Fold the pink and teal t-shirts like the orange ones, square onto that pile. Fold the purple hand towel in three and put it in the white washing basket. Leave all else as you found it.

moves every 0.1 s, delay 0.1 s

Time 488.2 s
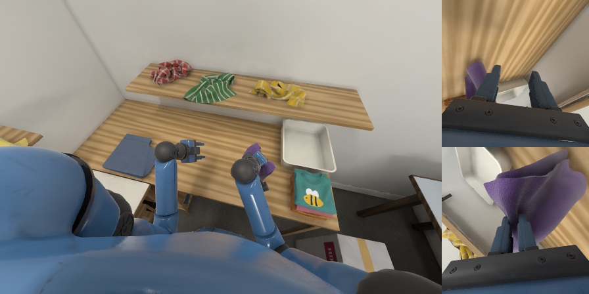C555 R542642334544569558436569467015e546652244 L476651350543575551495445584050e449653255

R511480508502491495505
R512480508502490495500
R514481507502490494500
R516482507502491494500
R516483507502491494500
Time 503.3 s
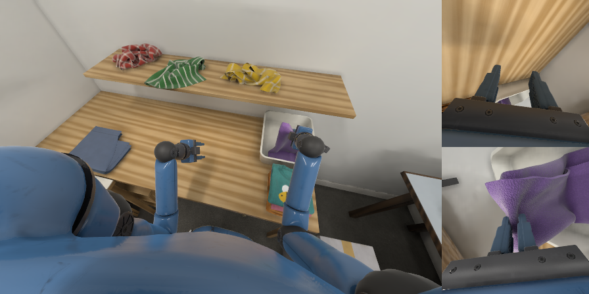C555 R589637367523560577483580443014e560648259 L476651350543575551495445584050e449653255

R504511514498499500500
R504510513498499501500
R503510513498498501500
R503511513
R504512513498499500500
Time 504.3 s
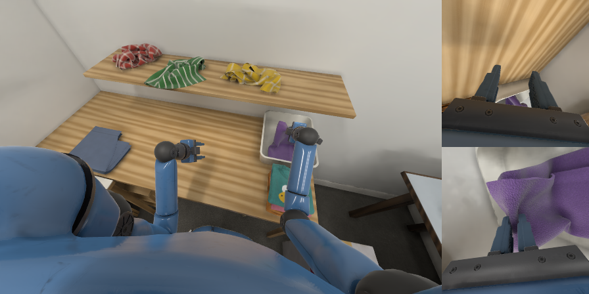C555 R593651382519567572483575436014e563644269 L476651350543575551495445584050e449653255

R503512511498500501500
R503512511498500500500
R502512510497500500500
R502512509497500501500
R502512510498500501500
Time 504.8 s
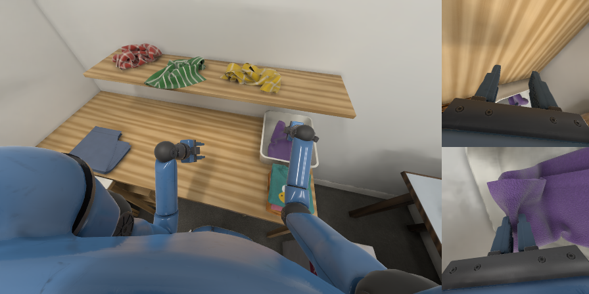C555 R594658389518570569482572432014e565641274 L476651350543575551495445584050e449653255

R503512509498500501500
R502512509498500500500
R502511509497500500500
R502511508497500501500
R502511507497500501500
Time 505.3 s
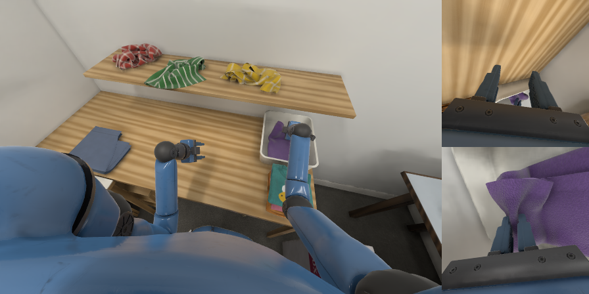C555 R595665394517573566482568429014e566638279 L476651350543575551495445584050e449653255

R502512506497500501500
R502510506497500501500
R501506504
R500501501500500500505
hold
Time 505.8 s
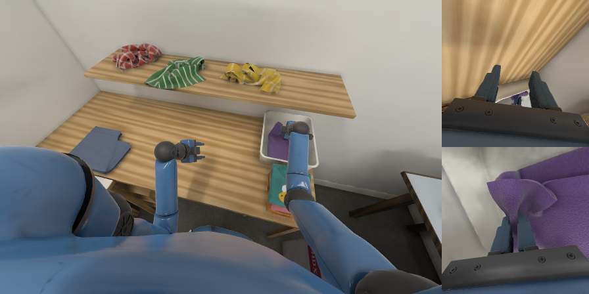C555 R597670398516576562480564426014e567634284 L476651350543575551495445584050e449653255

hold
hold
R500500500
hold
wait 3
R501503506497500500500
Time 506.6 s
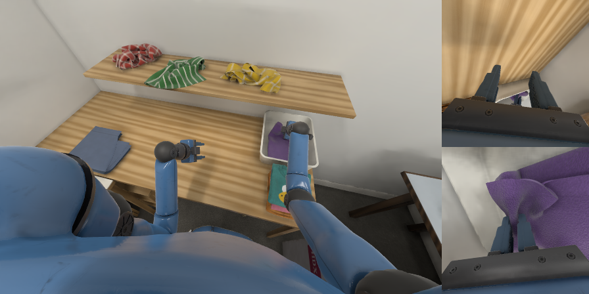C555 R596670398516576563480565426014e567634284 L476651350543575551495445584050e449653255

R503506511495500501500
R504508512494500501500
R503509511494500501500
R502508509494500501500
R502507507495500501500
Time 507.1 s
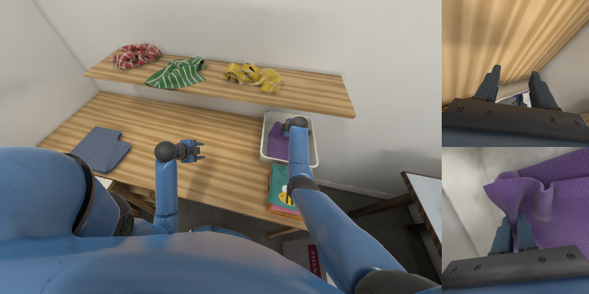C555 R598674403515582555479557421014e569627292 L476651350543575551495445584050e449653255

R502508506496500501500
R502508505496500501500
R501504503
hold
hold
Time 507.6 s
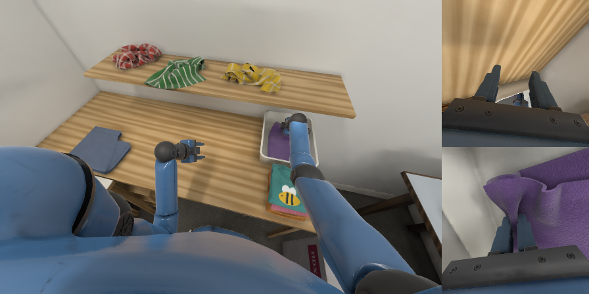C555 R599678406514586550479552417014e571618299 L476651350543575551495445584050e449653255

hold
R500500501500500501510
R501499502
R501498503
R500499503500500500508
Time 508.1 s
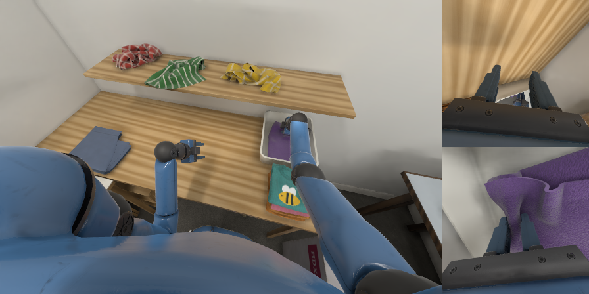C555 R599677407513586550478552417024e572617300 L476651350543575551495445584050e449653255

R500498503
R501497503500500500507
R501498503
R501498502500500500507
R501498502
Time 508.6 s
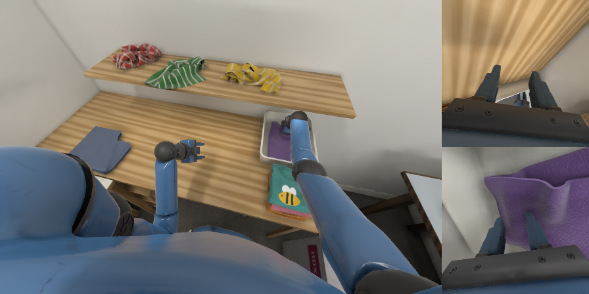C555 R599676408513586550478551417044e572615302 L476651350543575551495445584050e449653255

R501498502
hold
R500499501
hold
hold
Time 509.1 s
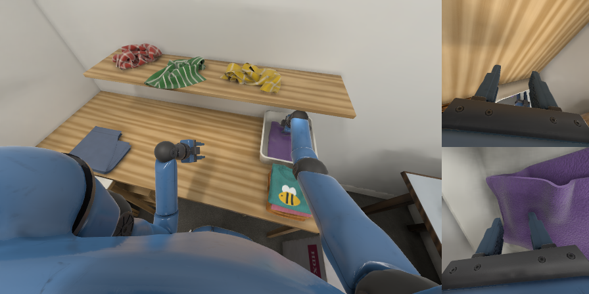C555 R600676409513586550478552417045e572613303 L476651350543575551495445584050e449653255

hold
R502495494503500498495
R503489488506500496500
R504489484507500495500
R504491483507500495500
R504494480505500496495
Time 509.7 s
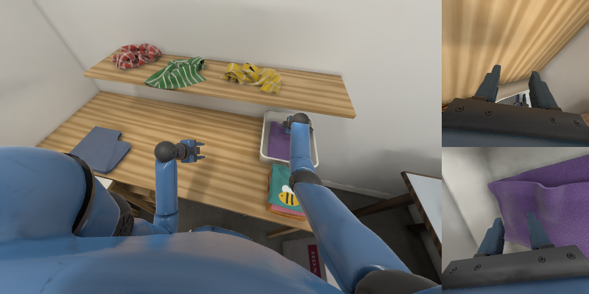C555 R601672404518580557482559422040e570627292 L476651350543575551495445584050e449653255

R504497478503500497500
R504499476503500496495
R504499475502500496500
R503499477502499496495
R502500480502499497500
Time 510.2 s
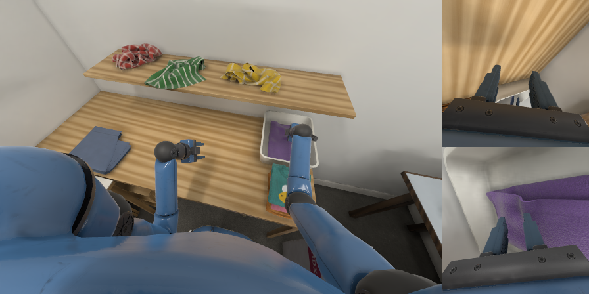C555 R603670391523575561486565425025e567639277 L476651350543575551495445584050e449653255

R500503483501500498495
R499505486
R499508490499500500495
R500510493498500501500
R500509498
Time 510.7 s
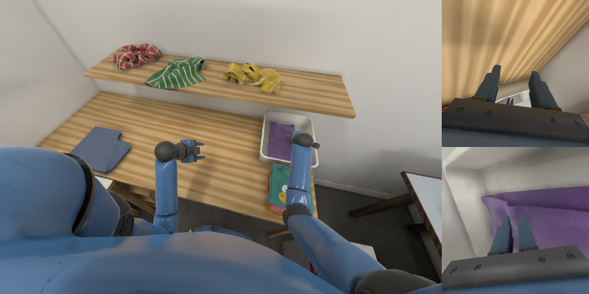C555 R603673383525574562488566426015e566642271 L476651350543575551495445584050e449653255

R500506502499501500500
R501504505499501500500
R502503507499500500500
R502501508499500500500
R502501509499500501500
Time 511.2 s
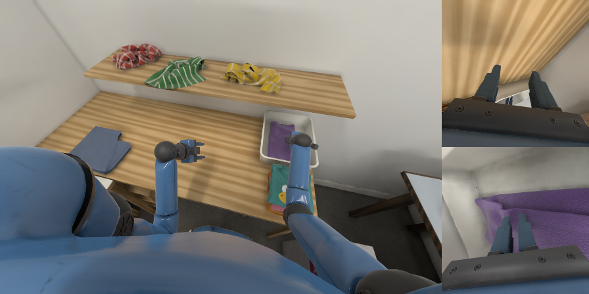C555 R603676385525576560487564424015e566641273 L476651350543575551495445584050e449653255

R503500511499500501500
R504500513499500500500
R505499515499500500500
R505499516499500500500
R505499517499500500500
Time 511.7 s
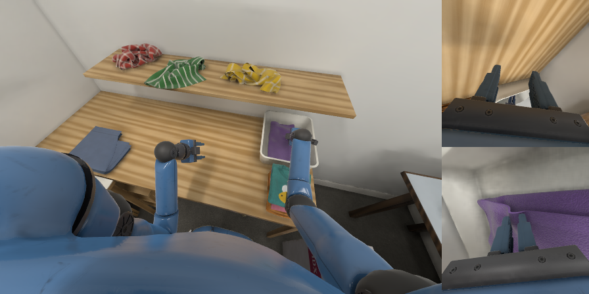C555 R605677391524577559487562423015e568636280 L476651350543575551495445584050e449653255

R505500517499500500500
R503499511499500500500
hold
hold
hold
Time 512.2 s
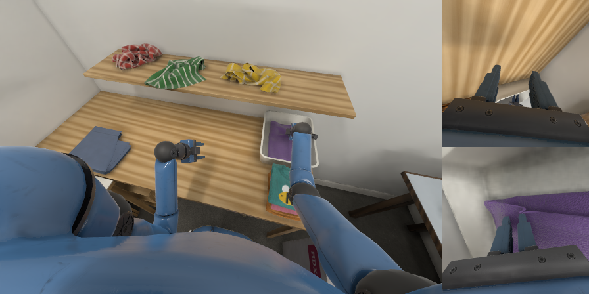C555 R607676398524578557487561422015e571630287 L476651350543575551495445584050e449653255

R500499498501500500500
R499498497
R498495495501500500500
R497493493502500500503
R495489491504500501500
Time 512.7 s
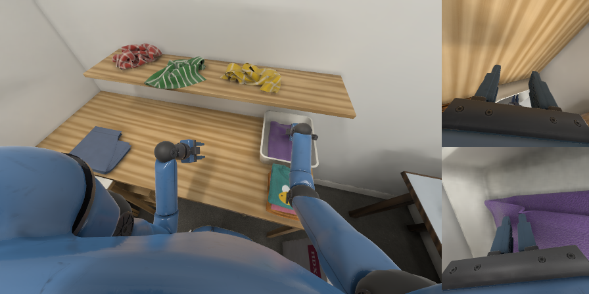C555 R607675396524577559487562423015e570633284 L476651350543575551495445584050e449653255

R494485490505499501506
R492482488506499501500
R492480486506500501500
R492482486504500501500
R492484487503500501504
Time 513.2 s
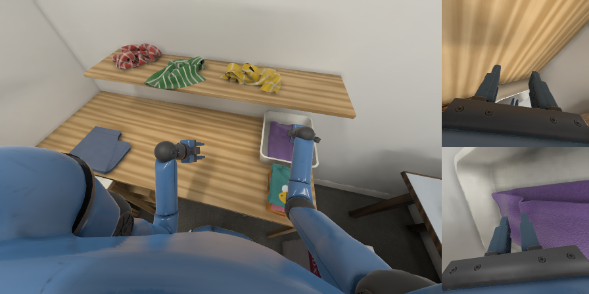C555 R603667390522572565486569429021e567639277 L476651350543575551495445584050e449653255

R492484487503500501500
R492485487503500501500
R492486486503500501500
R492486486503500501504
R492487486503500501500
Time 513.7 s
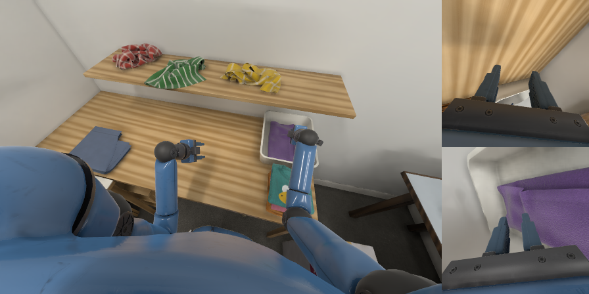C555 R599658383521569570485573433025e565643269 L476651350543575551495445584050e449653255

R492488486503499501500
R492489485503499501500
R493490486503500501500
R496493492
hold
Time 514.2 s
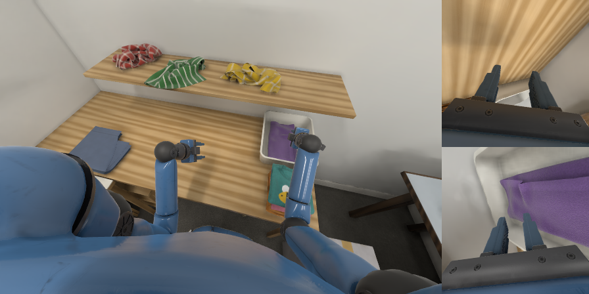C555 R594651375519564574484576438029e563647261 L476651350543575551495445584050e449653255

hold
hold
hold
hold
R501507503498500501500
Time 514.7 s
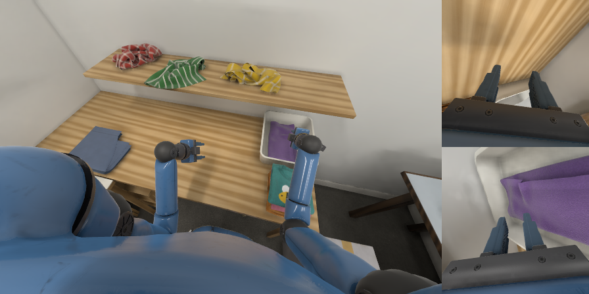C555 R594651374519565574484576438029e563647261 L476651350543575551495445584050e449653255

R503515506495500502500
R504519508493500502500
R503519508492500502500
R502518507493500502500
R502517506493500502500
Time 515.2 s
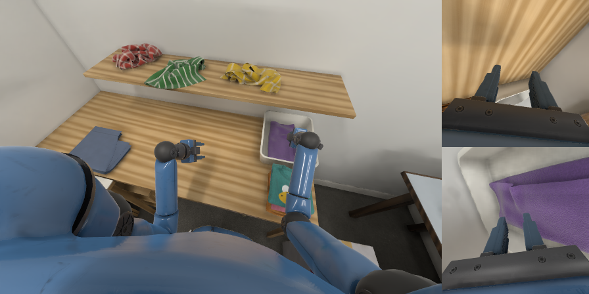C555 R595660378517573566481569430029e564645266 L476651350543575551495445584050e449653255

R503517506493500502500
R503517507493500502500
R502519507492500502500
R502519508492500502500
R502518506491500502500
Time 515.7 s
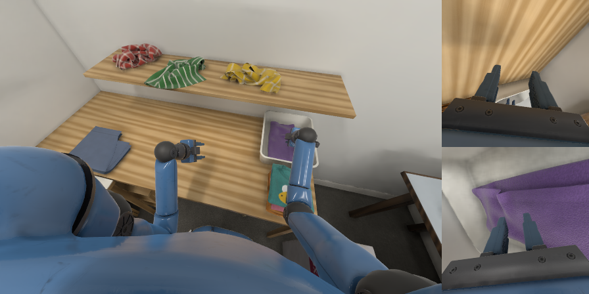C555 R597671383514583554478556420029e567640276 L476651350543575551495445584050e449653255

R502515504492500502500
R501510502495500501500
R500507501497500500500
R500505500
R500503500499500500500
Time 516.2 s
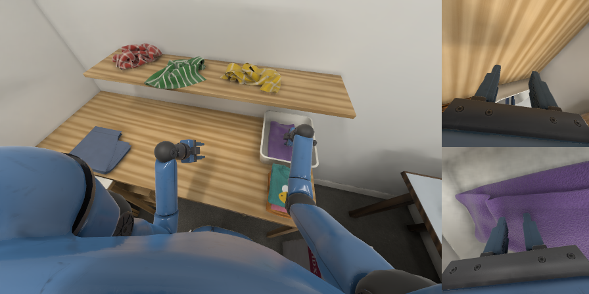C555 R597677384512588546478548415029e568636280 L476651350543575551495445584050e449653255

hold
hold
hold
R500500500
R500501500
R500502500
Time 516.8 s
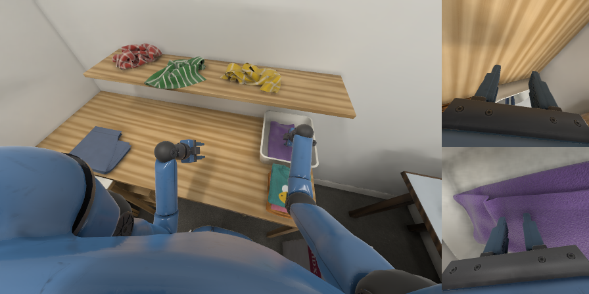C555 R598678384512588546478547415029e568636281 L476651350543575551495445584050e449653255

R500502500
hold
R500501500
hold
R500501500
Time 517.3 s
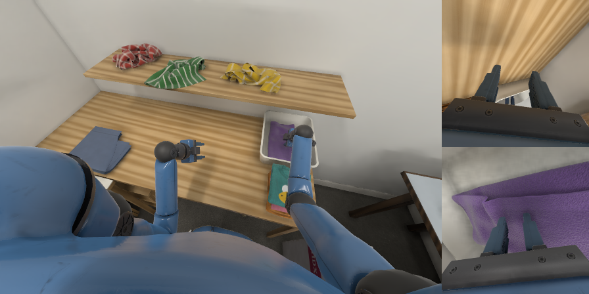C555 R598679384512588546478547415029e568636281 L476651350543575551495445584050e449653255

hold
R500501500
R500501499
R499501497
R499501496
R499501496
R499501495
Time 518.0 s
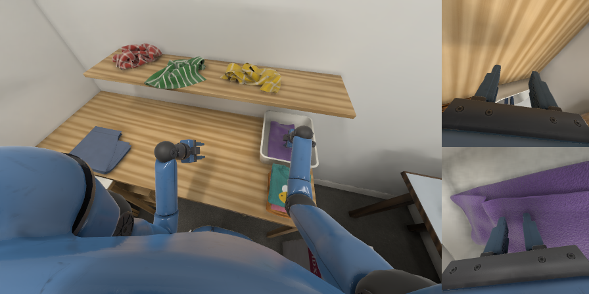C555 R597679383512588546478547415028e568637280 L476651350543575551495445584050e449653255

R499502495
R499502496
R499501496
R499501496
R499502496
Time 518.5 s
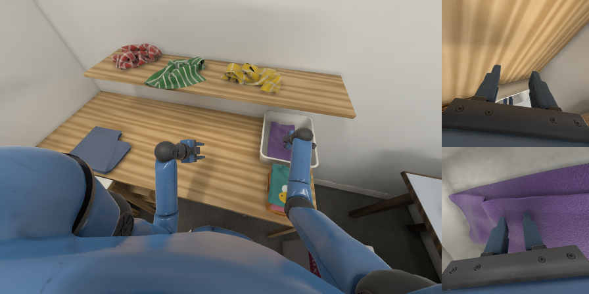C555 R597679381512588546478547415028e568638278 L476651350543575551495445584050e449653255

R499502496
hold
hold
hold
R501495501501500500500
R501491501502500500496
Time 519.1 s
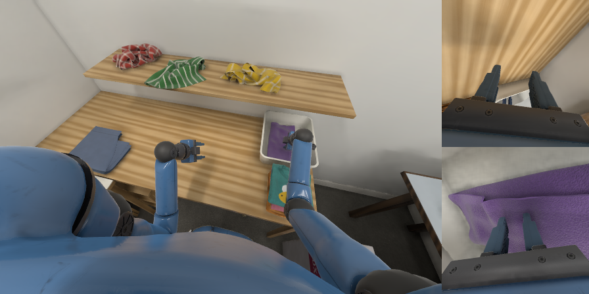C555 R596679380512588546478548415028e567639277 L476651350543575551495445584050e449653255

R501490503503500500500
R502489505503500499495
R503490509504500499500
R503492513506500498495
R505493518506500498500
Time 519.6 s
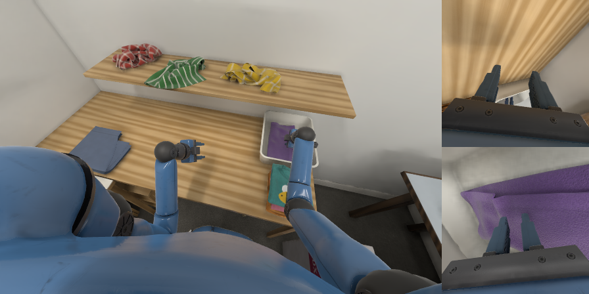C555 R597674382513585551478552418024e567639277 L476651350543575551495445584050e449653255

R506494522506500499500
R507495524506500499500
R506497524506500498497
R506498522
R505499520502500499500
